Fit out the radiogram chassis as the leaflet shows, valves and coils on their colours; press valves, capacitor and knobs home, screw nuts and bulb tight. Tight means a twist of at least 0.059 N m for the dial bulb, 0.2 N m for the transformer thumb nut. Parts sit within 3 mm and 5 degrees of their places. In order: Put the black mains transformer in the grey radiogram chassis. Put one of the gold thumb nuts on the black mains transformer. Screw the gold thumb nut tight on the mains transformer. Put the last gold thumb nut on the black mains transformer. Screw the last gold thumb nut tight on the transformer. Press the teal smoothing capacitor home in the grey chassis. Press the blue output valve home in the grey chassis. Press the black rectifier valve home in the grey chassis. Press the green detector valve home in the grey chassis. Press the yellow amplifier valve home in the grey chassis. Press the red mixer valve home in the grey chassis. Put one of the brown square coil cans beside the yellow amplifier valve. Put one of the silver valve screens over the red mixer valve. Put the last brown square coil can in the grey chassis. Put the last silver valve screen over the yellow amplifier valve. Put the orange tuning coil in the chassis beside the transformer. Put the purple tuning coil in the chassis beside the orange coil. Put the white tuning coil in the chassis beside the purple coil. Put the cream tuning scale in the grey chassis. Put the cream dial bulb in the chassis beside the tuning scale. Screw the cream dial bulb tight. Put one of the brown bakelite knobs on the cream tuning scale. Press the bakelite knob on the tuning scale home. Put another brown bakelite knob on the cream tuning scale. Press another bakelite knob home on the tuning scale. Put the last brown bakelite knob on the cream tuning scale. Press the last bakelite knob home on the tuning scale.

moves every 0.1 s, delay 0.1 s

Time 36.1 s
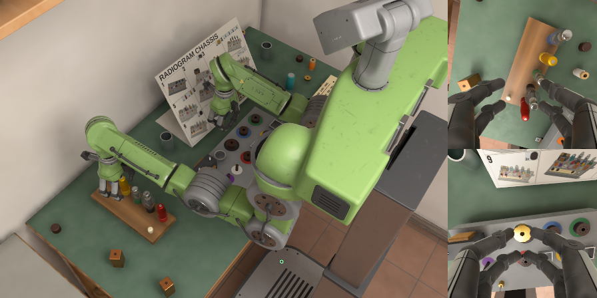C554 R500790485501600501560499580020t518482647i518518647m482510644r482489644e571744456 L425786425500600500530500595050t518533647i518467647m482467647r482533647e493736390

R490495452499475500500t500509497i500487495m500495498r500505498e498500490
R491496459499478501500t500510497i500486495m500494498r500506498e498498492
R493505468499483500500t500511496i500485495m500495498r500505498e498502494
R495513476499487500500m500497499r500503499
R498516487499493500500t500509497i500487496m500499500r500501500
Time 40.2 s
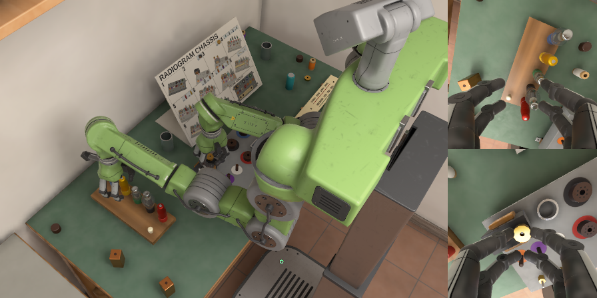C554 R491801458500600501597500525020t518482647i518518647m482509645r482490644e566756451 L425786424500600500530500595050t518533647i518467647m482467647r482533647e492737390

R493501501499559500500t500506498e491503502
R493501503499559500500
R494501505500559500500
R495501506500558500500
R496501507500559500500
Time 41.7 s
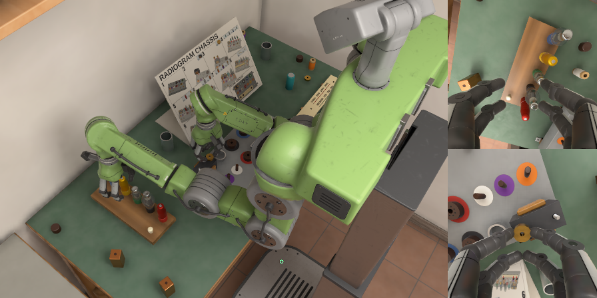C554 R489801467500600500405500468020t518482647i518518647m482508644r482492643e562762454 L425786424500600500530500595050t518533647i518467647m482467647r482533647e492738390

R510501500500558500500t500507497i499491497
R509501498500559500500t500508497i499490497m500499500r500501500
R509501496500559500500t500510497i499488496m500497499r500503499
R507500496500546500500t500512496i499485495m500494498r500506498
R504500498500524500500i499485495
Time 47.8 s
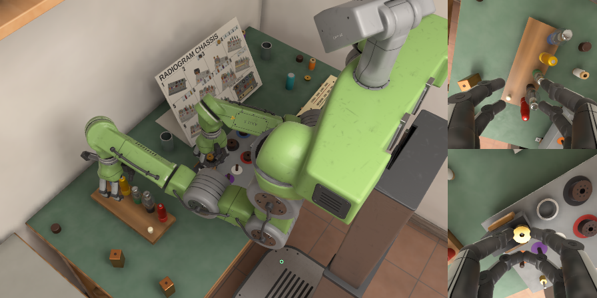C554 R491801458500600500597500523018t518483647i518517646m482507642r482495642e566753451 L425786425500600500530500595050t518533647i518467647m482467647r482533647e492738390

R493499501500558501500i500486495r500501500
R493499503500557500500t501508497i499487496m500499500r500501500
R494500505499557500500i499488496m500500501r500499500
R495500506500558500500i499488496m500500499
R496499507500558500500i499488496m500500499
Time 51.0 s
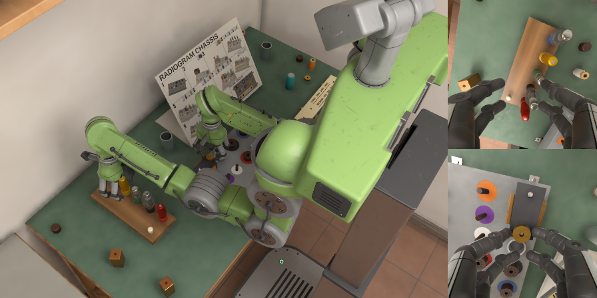C554 R491801467500600500402500521030t518477647i518523647m482517645r482484645e563764454 L425786425500600500530500595050t518533647i518467647m482467647r482533647e492738390

R492499500500443500500m500506502r500494502
R492499498500442501500m500504501r500496501
R493499496500442501500
R495499495500442500500
R496499493500442500500
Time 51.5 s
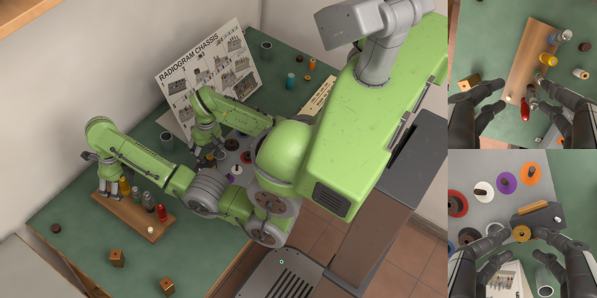C554 R487801466500600500431500427031t518477646i518523647m482523646r482477647e560760454 L425786425500600500530500595050t518533647i518467647m482467647r482533647e492738390

R497500492500443500500
R499499491500443501500
R501499491500443501500
R502499492500443500500
R503499492500442500500
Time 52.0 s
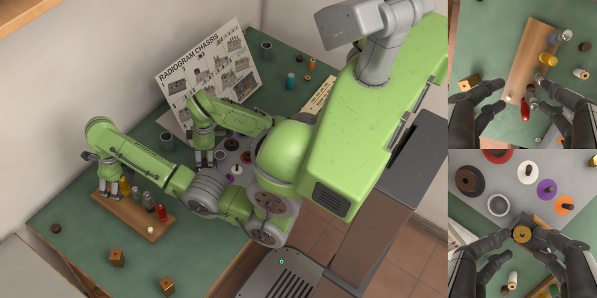C554 R486801461500600500525500403031t518477646i518523647m482523646r482477647e560757453 L425786425500600500530500595050t518533647i518467647m482467647r482533647e492738390

R505500492500442500500
R507500493500442501500
R509500494500443500500
R510498496500443500500
R510497498500442500500
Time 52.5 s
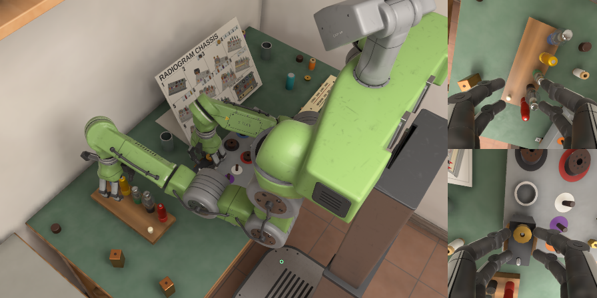C554 R488801458500600500592500461031t518477646i518523647m482523646r482477647e563755452 L425786425500600500530500595050t518533647i518467647m482467647r482533647e492738390

R510498500500442500500
R510500501500442500500
R509502503500443500500
R509501505500443500500
R507500506500443500500
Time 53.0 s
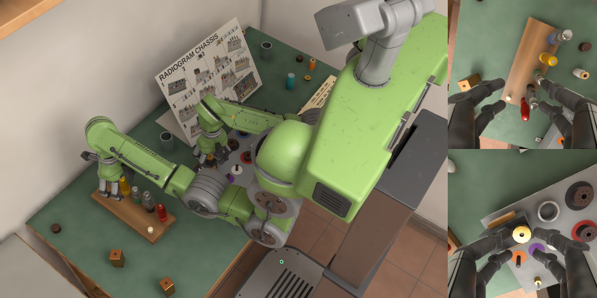C554 R493801459500600500575500566031t518477646i518523647m482523646r482477647e569750451 L425786425500600500530500595050t518533647i518467647m482467647r482533647e492738390

R506499507500442501500
R505499508500442500500
R504499508500442500500
R502500507500455500500e500488502 Le499501501
R501500503500476500500
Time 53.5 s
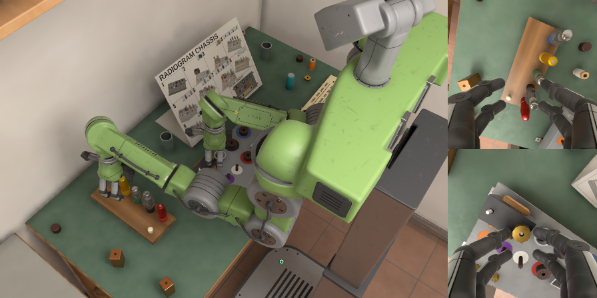C554 R495801463500600500494500600031t518477646i518523647m482523646r482477647e571746452 L425786425500600500530500595050t518533647i518467647m482467647r482533647e492738390

hold
hold
R501499500
Rt500505500i500495500m500496500r500505500
hold
Rt500505500i500495500m500496500r500505500
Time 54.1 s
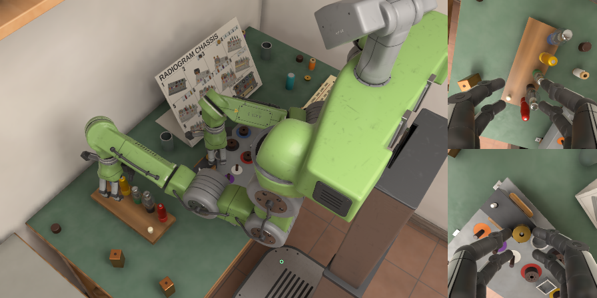C554 R495801463500600500482500598026t518479646i518521647m482521646r482479647e571744452 L425786425500600500530500595050t518533647i518467647m482467647r482533647e492738390

Rt500499500i500495500m500496500r500505500
Rt500505498i500492497m500493498r500507497
Rt500518493i500475489m500477490r500523489
Rt500527487i500465480m500468482r500532481
Rt500520491i500473487m500482491r500518491
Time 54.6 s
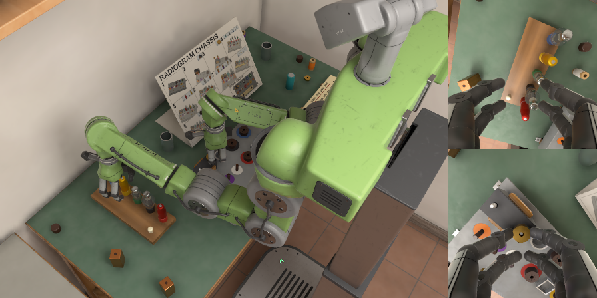C554 R495801463500600500483500598018t518482646i518517646m482506641r482495641e571744452 L425786425500600500530500595050t518533647i518467647m482467647r482533647e492738390

R501499498500512501500t500517493i500476489m500490495r500510496
R501499495500534501500t500515494i500478490m500492496r500508497
R500499492500551500500t500514494i500479491m500493497r500507497
R499499492500557500500
R497499492500558500500t500516494i500478490m500491496r500509496
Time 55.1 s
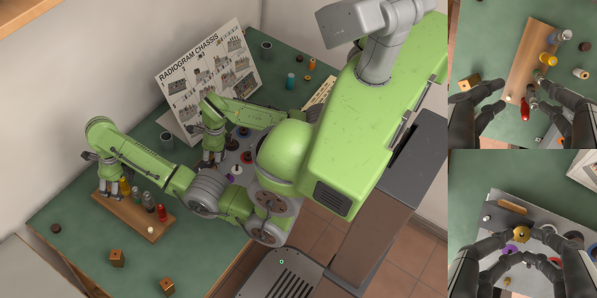C554 R494801461500600500542500591019t518482646i518517646m482507642r482495642e571747451 L425786425500600500530500595050t518533647i518467647m482467647r482533647e492738390

R495499493500558500500t500517493i500476489m500489495r500511495
R494499495500557500500t500518492i500475488m500488494r500512494
R493499496500557500500t501517493i500476489m500489495r500510495
R493499498500558501500t501516493i500477490m500490495
R492499499500558501500i500478490m500491495r500509495
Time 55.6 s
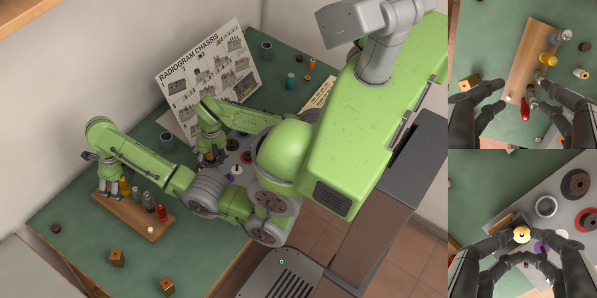C554 R491801458500600500599500512018t518483646i518517646m482506642r482495642e567752451 L425786425500600500530500595050t518533647i518467647m482467647r482533647e492738390

R492499502500557500500t500515494m500491496r500508496
R493499503500557500500i500479491m500492496
R494499505500558500500
R495499506500558500500
R496499507500557500500
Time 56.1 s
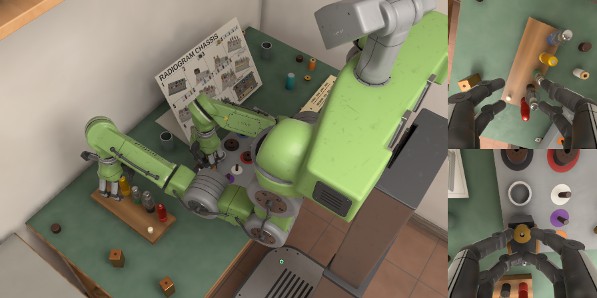C554 R487801460500600500563500422019t518483646i518517646m482507642r482495642e562755452 L424786425500600500530500595050t518533647i518467647m482467647r482533647e492738390

R498499508500557500500
R499499509500558500500
R501499509500558500500
R503499509500558500500
R505499508500558500500
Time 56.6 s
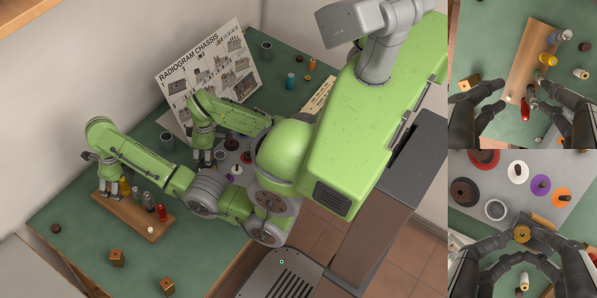C554 R486801464500600500467500406019t518483646i518517646m482507642r482495642e560759453 L425786425500600500530500595050t518533647i518467647m482467647r482533647e492738390

R506499507500558500500t501514494i499479491r500507497
R508499506500557500500
R509499505500557500500
R509499503500557500500
R510499501500558500500
